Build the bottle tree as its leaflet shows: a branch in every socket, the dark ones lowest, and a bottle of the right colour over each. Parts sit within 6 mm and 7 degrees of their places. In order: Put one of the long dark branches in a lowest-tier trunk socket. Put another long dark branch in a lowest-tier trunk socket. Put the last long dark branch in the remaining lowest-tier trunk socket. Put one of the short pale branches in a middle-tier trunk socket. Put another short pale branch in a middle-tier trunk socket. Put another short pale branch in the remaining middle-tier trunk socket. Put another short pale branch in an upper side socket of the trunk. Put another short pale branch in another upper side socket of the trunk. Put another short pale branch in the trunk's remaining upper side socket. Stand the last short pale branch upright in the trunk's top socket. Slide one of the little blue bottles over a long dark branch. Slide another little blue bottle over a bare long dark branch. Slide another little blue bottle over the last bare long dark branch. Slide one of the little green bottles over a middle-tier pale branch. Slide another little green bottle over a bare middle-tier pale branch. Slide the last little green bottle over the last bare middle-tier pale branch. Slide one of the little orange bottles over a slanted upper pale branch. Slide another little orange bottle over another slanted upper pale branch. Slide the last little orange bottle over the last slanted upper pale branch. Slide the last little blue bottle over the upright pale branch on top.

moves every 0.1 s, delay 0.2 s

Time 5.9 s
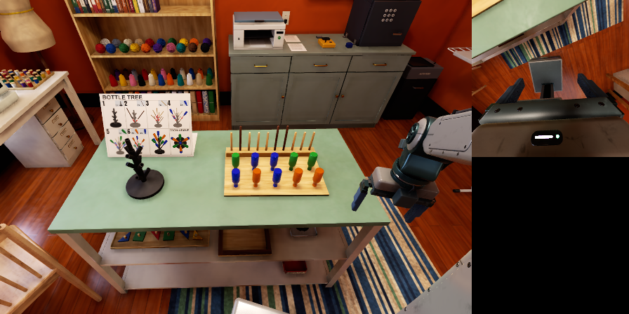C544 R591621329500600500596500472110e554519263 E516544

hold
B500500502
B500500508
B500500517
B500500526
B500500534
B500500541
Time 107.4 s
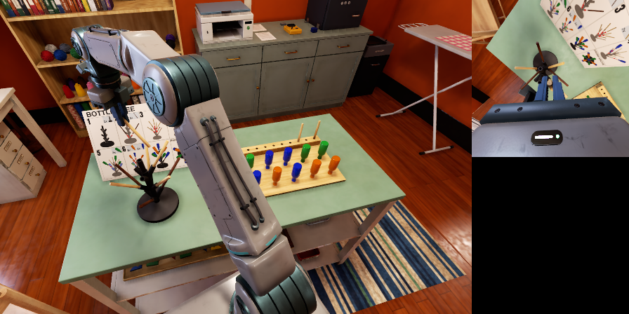C545 R414607392497600498538503593009e480545336 E472546

R465524496
R477520497
R486515498
R492508500
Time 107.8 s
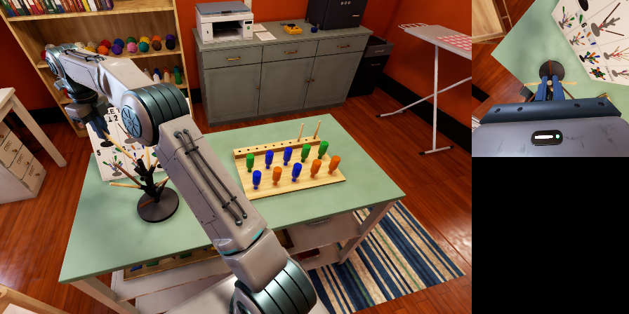C545 R397617390499600496534504594009e466559340 E472546

hold
hold
R499501502
R500502501499500500507
R504506500
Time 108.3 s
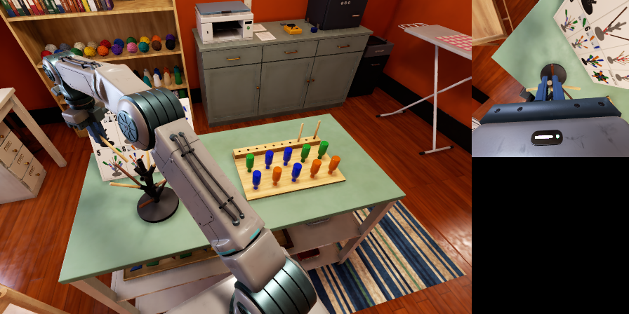C545 R395619389499600497534504594009e463562340 E472546

R508510499500500499500
R508510499
R505507499
hold
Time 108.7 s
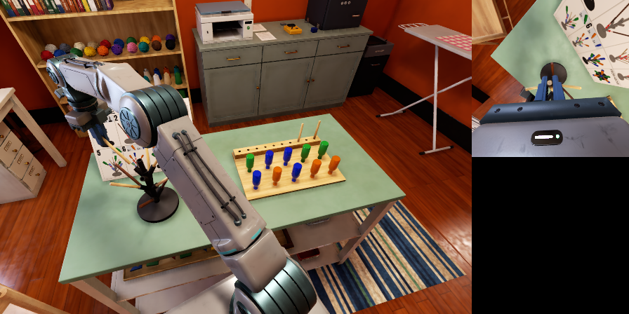C545 R397621388499600496534504594009e465559340 E472546

hold
R498501502
hold
hold
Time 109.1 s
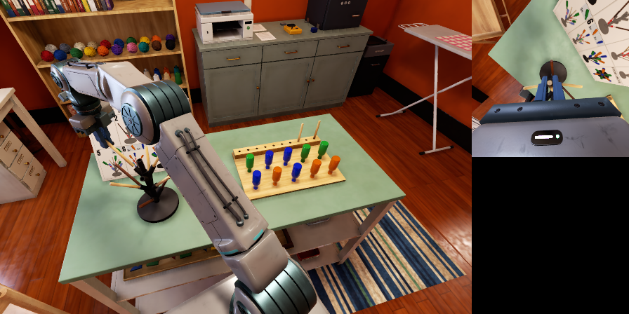C545 R399623387499600496534504594009e467558339 E472546

hold
hold
R498501502
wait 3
R500502502
R501504501
R501504501
R500503501
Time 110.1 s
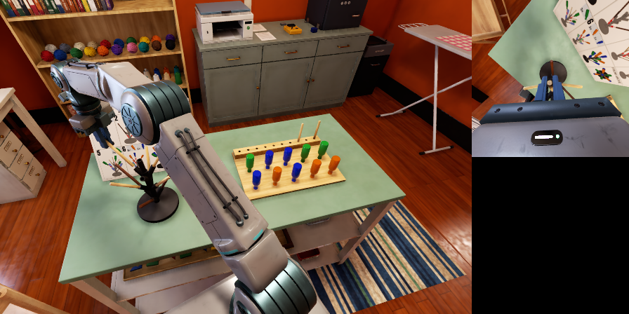C545 R399623387499600496534504594009e467558339 E472546

R500503502
R500503502
R501504501
R502505500
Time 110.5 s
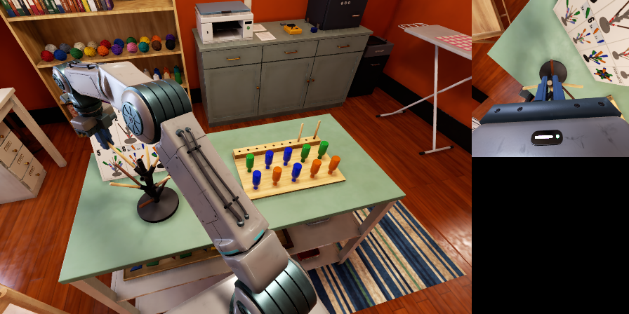C545 R400624387499600496534504594009e467557339 E472546

R505509499
R507512498
R509514498
R508513498
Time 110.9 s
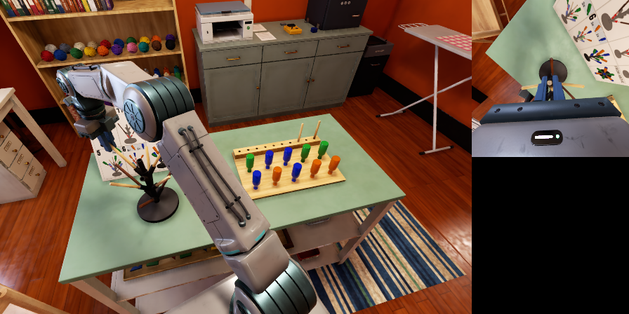C545 R402627386499600496534504594009e468556339 E472546

R505509499
hold
hold
hold
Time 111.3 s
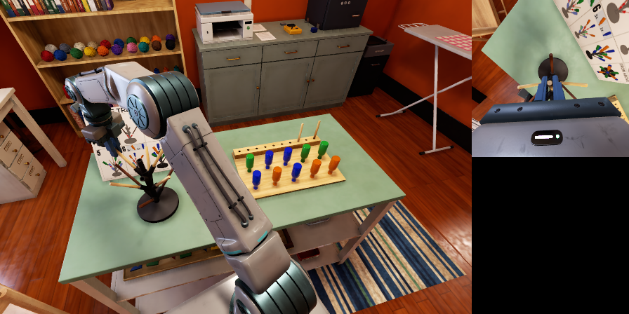C545 R405631385499600496534504594009e471553338 E472546

R499501502500500501515
hold
R499501501500500500500
hold
R497496502
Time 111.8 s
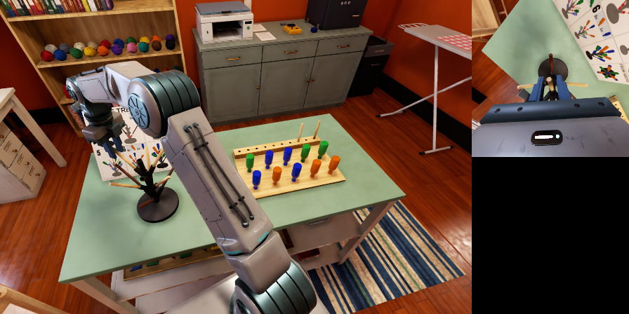C545 R405631385499600496534504594024e471553338 E472546

R494488504
R491479506
R489473506
R500478509500500500504
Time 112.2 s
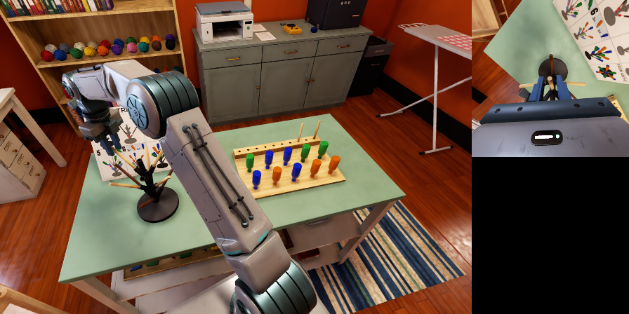C545 R403627386499600496534504594024e471553338 E472546

R520492514500501500500
R538504520501503501500
R546509522501504502500
R547512521501505502500
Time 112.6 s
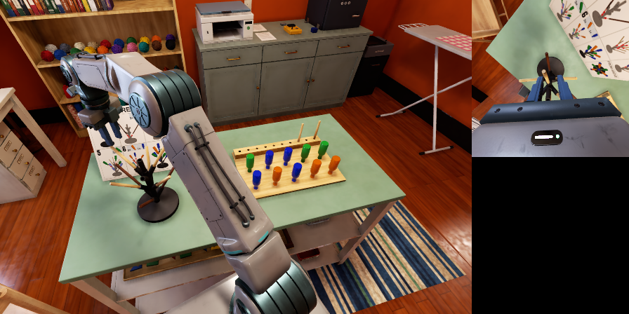C545 R408620390499600497535503593028e472553338 E472546

R547513521502506501500
R547513521502507502500
R547513522502507502500
R548513523502507502500
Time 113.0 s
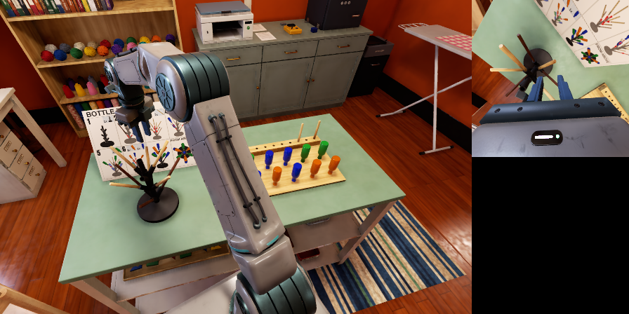C545 R428625398496600500543502590028e484545339 E472546

R547512523502506502500
R547511523502506502500
R547511524503507502500
R547511524503507501500
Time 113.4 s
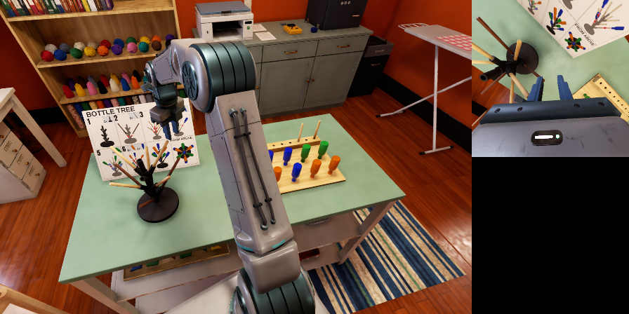C545 R449629407492600503551501586028e495542340 E472546

R547509524502506501500
R547508524502506502500
R548509525502507502500
R548509524502507502500
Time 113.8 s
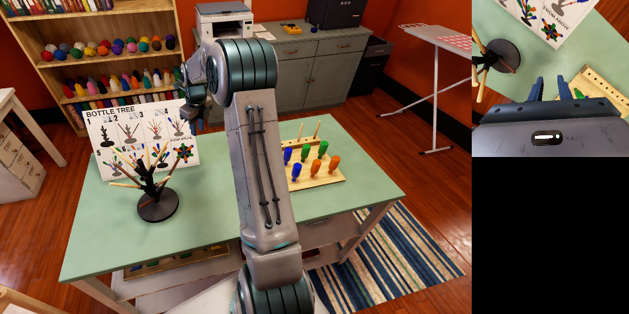C545 R469633417490599508559499580028e503541342 E472546

R547508524502507502500
R548507524502506502500
R548507524502506502500
R549508523502507502500
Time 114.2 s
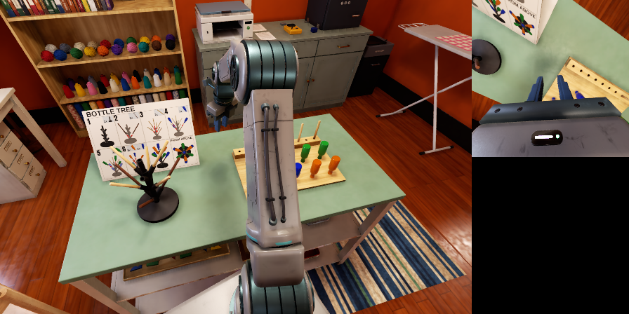C545 R490636427488599512567499574028e512543345 E472546

R549508522503507502500
R549508521503506502500
R549508521502506502500
R549509521502507502500
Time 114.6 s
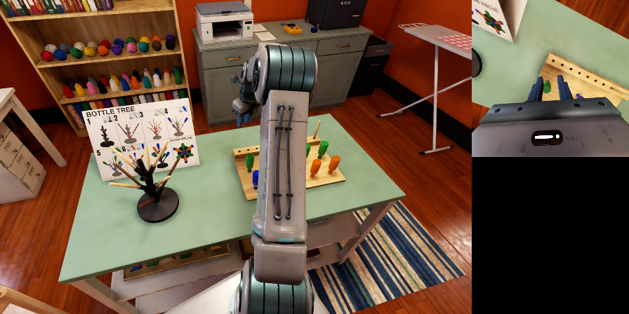C545 R511639436486598517574499567028e522547349 E472546

R549509521502507502500
R549510520502507502500
R549511520503507502500
R549511520503506501500
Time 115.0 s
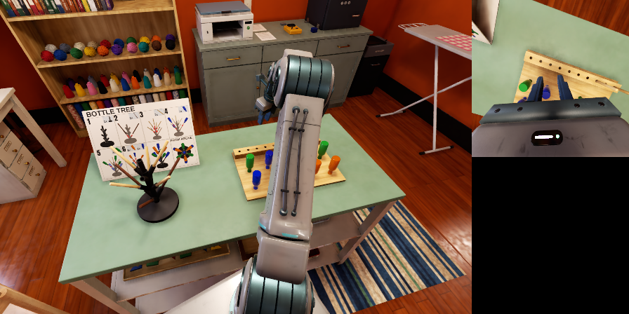C545 R532642445485597521580500559028e532553354 E472546

R550511519502506501500
R549512519502507502500
R550513519503507502500
R546513517502506502500
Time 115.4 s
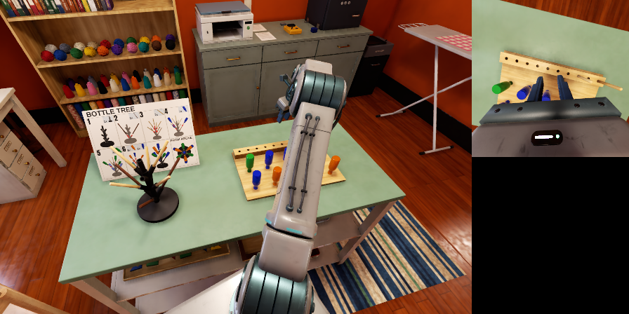C545 R554646452485596525586500551028e543563358 E472546

R540512514502504501500
R530512512501503501500
R521510509501502500500
R511508507
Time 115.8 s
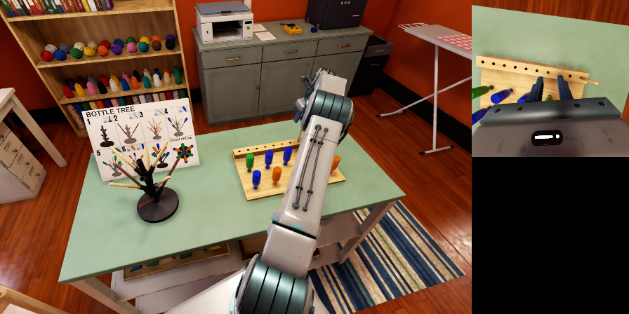C546 R572651458484594529589501545028e552576362 E472546

hold
R501502503
hold
hold
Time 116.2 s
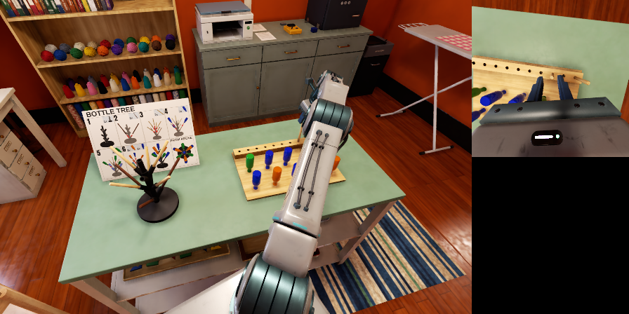C545 R577653460484594530590501544028e555583364 E472546

R500501502
hold
R501501502
hold
hold
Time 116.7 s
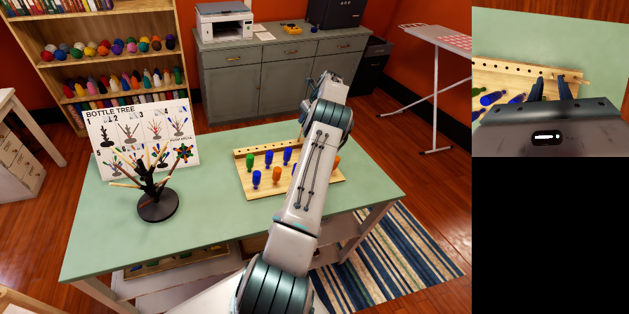C545 R577653460485594530590501544028e555583364 E472546

hold
R501515505
R501527507
R499532508
R498527507
